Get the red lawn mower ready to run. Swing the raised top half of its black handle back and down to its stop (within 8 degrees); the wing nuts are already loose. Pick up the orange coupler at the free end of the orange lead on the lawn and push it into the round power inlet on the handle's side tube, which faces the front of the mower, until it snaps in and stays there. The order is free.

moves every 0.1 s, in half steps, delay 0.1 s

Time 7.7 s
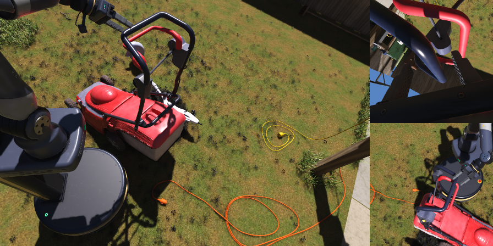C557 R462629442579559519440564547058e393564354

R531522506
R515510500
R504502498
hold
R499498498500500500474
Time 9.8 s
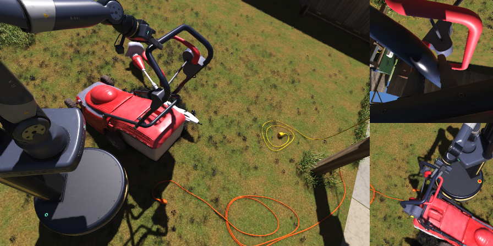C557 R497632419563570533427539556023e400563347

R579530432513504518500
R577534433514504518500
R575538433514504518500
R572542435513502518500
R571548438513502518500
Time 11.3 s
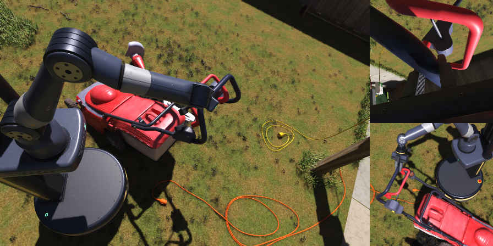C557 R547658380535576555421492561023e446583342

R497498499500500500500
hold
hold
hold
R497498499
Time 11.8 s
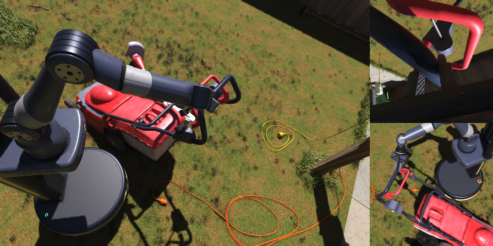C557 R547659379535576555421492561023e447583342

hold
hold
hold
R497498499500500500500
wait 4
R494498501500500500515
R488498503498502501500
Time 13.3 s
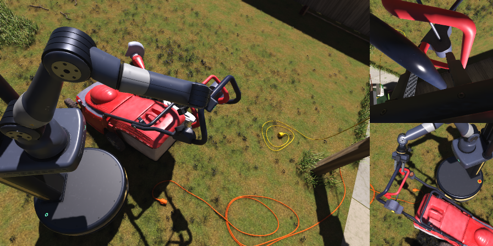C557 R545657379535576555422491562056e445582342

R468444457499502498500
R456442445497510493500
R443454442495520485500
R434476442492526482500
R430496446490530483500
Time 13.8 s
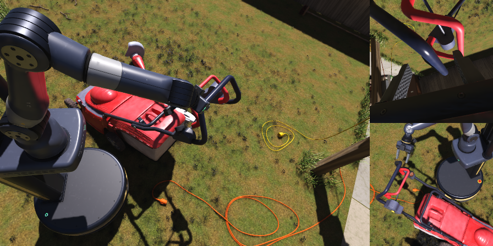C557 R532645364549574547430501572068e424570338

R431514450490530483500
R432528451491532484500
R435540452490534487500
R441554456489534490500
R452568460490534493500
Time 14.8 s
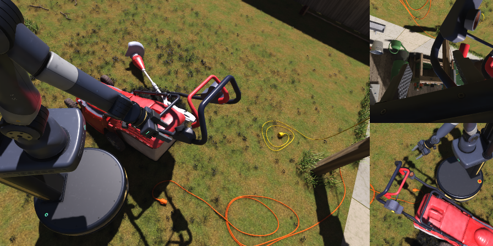C557 R508679344573568493487524596068e420568343

R493606479494526501500
R490604478495524498500
R488604477495522498500
R486604478498520496500
R484602479502516495500
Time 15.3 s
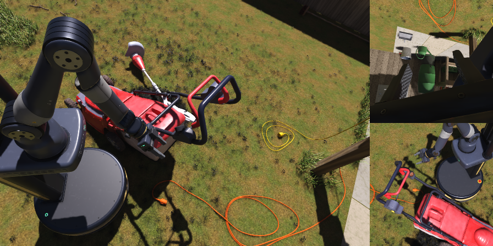C557 R506709339570566474509528596068e449586351

R483604481506514495500
R482604484509512496500
R484602488513510499500
R484604488515508500500
R484606489516508502500
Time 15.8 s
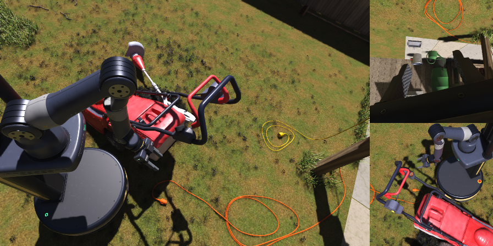C557 R501738335569567473520518596068e470615352

R484604489517510503500
R486606489516510506500
R485604487514510507500
R484604488514510507500
R484604488513508505500
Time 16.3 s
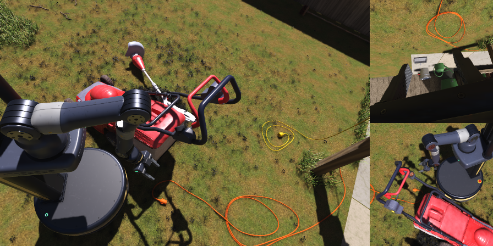C557 R498765332564573476528507596068e478636348

R484598489511506506500
R486582493507506506500
R489560496503504503500
R495536498
R497512499
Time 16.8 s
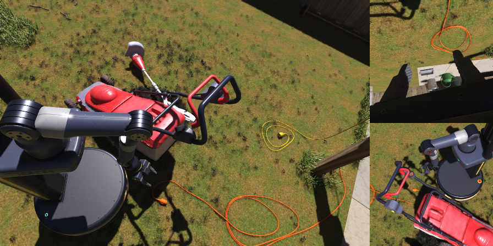C557 R494788330560577478533501594068e479660344

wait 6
R498500501
hold
hold
R500498500
hold
R500502500
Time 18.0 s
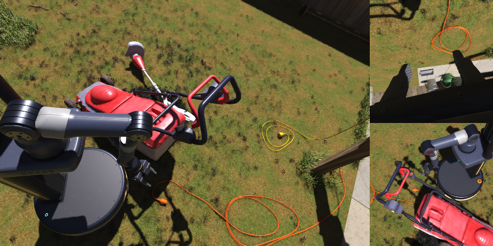C557 R494788330560577478533501594068e479660344

R499508498e500510496
R497514499
R498520501e500520500
R500526500e500526500
R499534498e501534497
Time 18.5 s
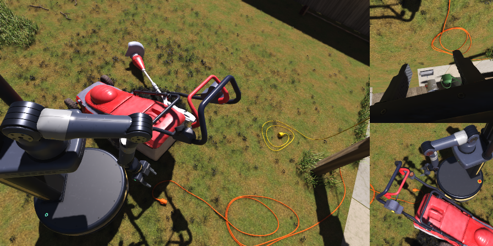C557 R494793330560577478533501595068e479665344

R500538500e501540497
R500542500e500544500
R500548500e499550498
R497546499e499548498
R497540499e500540500
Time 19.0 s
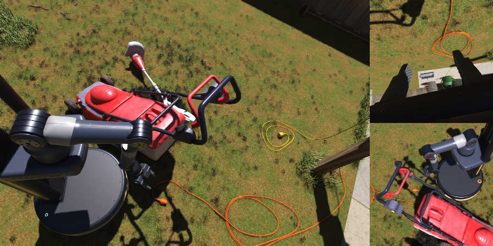C557 R494806330560577478533501595068e479678344

R500536500e501534497
R500540500e500542500
R498540501e500542500
R498540501e500542500
R500540500e501540497
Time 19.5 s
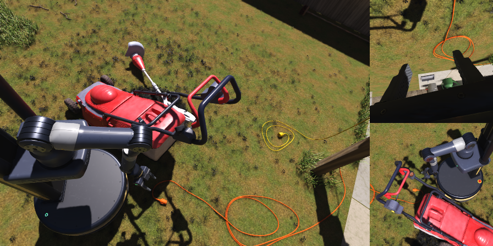C557 R494817330560577478533501595068e479689344

R499544498e501546497
R499546498e500546496
R500542500e500542500
R498538501e500538500
R498532501e500534500
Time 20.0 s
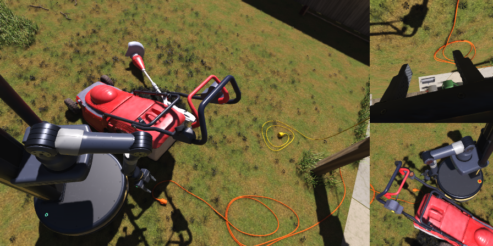C557 R494829330560577478533501595068e479701344

R500534500e501534497
R500540500e501540497
R499544498e500544500
R500538500e500540500
R500540500e500542500
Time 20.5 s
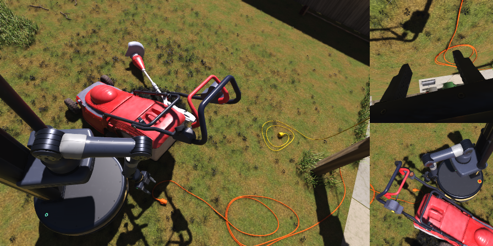C557 R494840330560577478533501594068e479712344

R498544501e500544500
R497542499e500542496
R500536500e501538497
R500538500e500540500
R500540500e500540500
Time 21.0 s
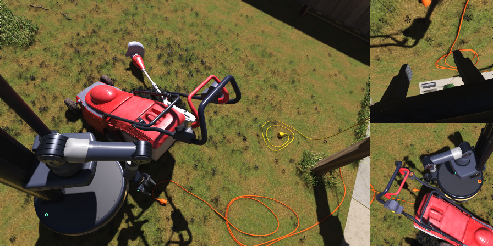C557 R494851330560577478533501595068e479724344

R500538500e500538500
R500534500e501536497
R498540501e501542497
R497542499e500544500
R500544500e499546498
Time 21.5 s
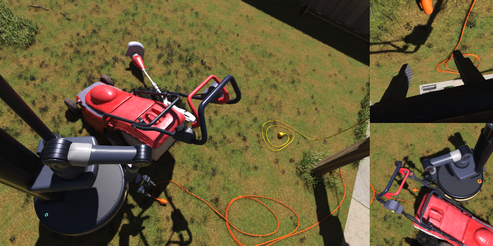C557 R494863330560577478533501595068e479735344

R500536500e500536500
R500534500e501534497
R500538500e501540497
R500544500e500544500
R500540500e500540500
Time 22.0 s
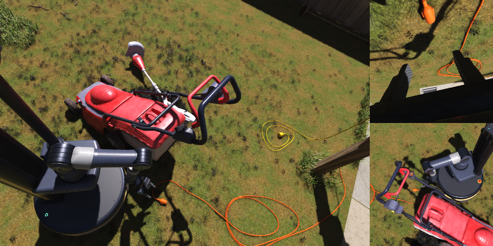C557 R494874330560577478533501595068e479746344

R500536500e501538497
R499538498e501540497
R497538499e501540497
R500534500e500536500
R501528502e500530500
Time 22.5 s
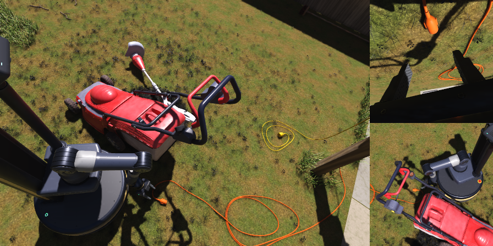C557 R494884330560577478533501595068e479756344

R500522500e500524500
R500516500e501516497
R500508500
hold
hold
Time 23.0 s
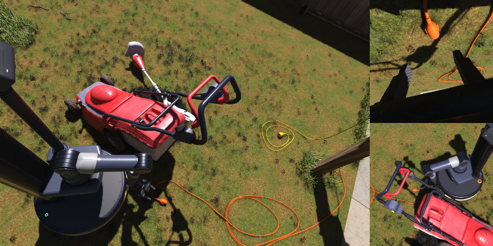C557 R494888330560577478533501594068e479760344

R500502500
hold
hold
R500502500
R500512500e500514496
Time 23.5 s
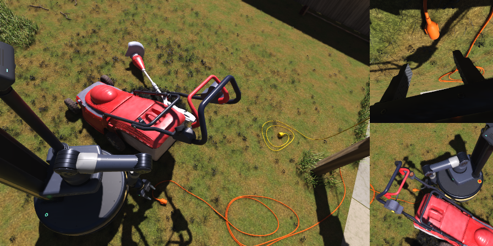C557 R494888330560577478533501594068e479761344

R500528500e501530497
R500542500e500544500
R500546500e499548498
R500546500e499548498
R500538500e501538497
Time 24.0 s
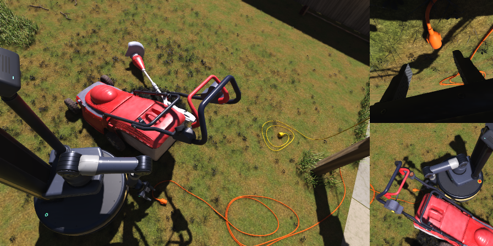C557 R494898330560577478533501595068e479769344

R498522501
hold
hold
hold
hold
R514512496
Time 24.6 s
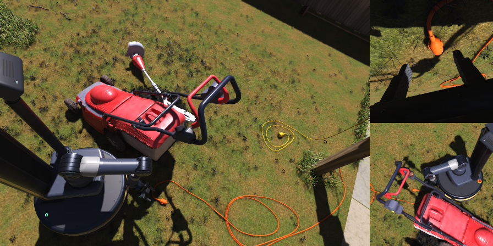C557 R494902330560577478533501594068e479774344

R529528491502498499500
R544546487
R558556483502498499497
R561558484502496499500
R554554484502498499495
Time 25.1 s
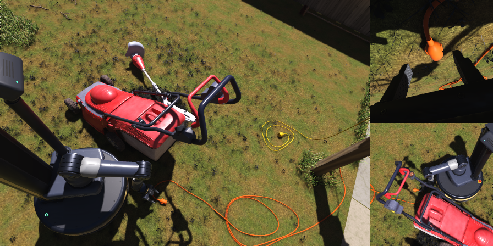C557 R505913327561577480531500595065e478785338

R544548487
R536544488500500500496
R527534492
R520524495
R512512497
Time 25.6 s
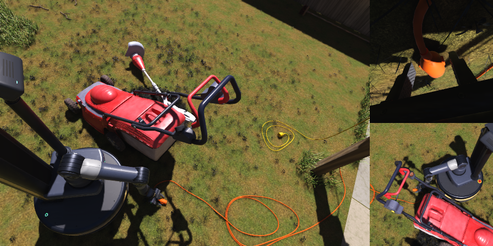C557 R516925324561577481530500595056e475796335

hold
hold
R500498500500500500460
R500498500500500500460
R500498500500500500460
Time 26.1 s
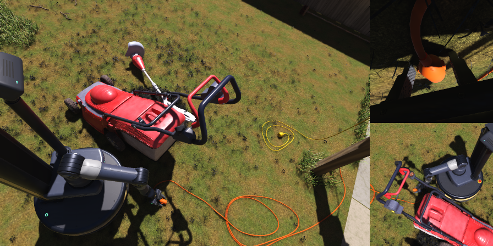C557 R517926323561577481530500595049e475796335

R500498500499500498460
R500500500499500498490
R500500500500500500490
R500498500500500500490
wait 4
R500484500
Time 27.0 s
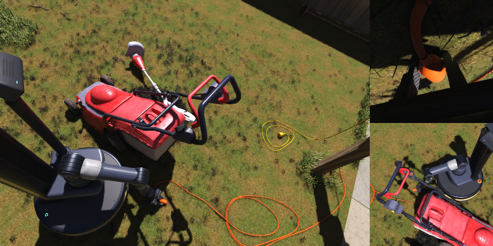C557 R517926323561577480530500595039e475796335

R499464503
R501438506501502497500
R501416508503506497500
R500402511502510495500
R499394512501512493500
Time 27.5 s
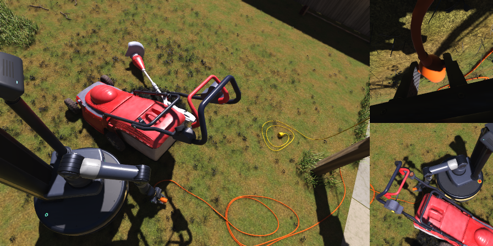C557 R517911325562576479533498594039e479779338

R499390513502514490500
R499392513501516488500
R497392512501516488500
R496392511501518488500
R496388511503518488500
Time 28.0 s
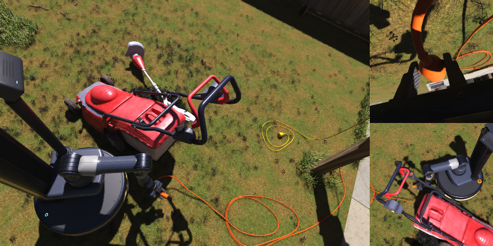C557 R516881328565570471546493588039e478752346

R493392510504518489500
R491392509504518489500
R490392507502516490500
R487390506505516491500
R485392507507514492500
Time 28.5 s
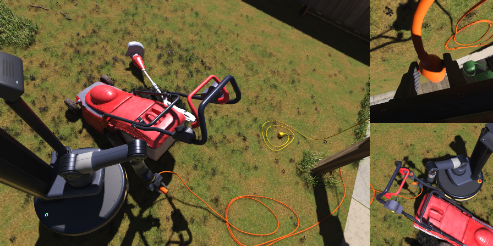C557 R514851331566565462559486579039e469726352

R484392507508514494500
R484394507510512493500
R483396510512510492500
R483396510512510492500
R481394511514508492500
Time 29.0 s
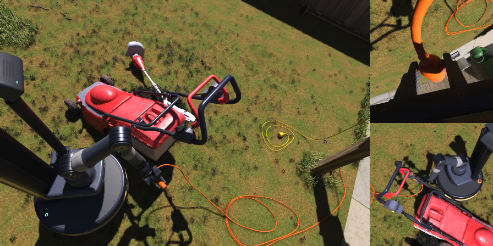C557 R510822333565564461567475570039e448699352

R480394513515508489500
R481396515517508488500
R482394514516506486500
R483394516516504486500
R482394519517506484500
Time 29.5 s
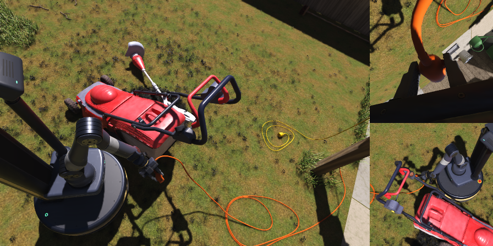C557 R504793337569563465568459560039e419681346

R482394519517506484500
R482392519517506484500
R485394520517508484500
R484394523519510485500
R485396524520510487500
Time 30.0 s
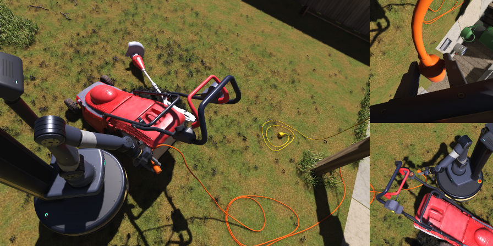C557 R499764342576558469565441548039e390676339

R486394528520508487500
R489396534522508490500
R490400535523508492500
R494398540525508493500
R498398545526508495500
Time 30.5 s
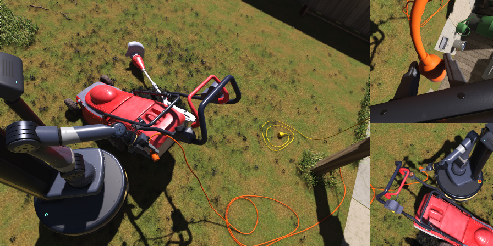C557 R495736351578557473563428529039e375677332

R500398548526508495500
R501398550526508495500
R502398549524508496500
R502400549523508498500
R502402548523508498500
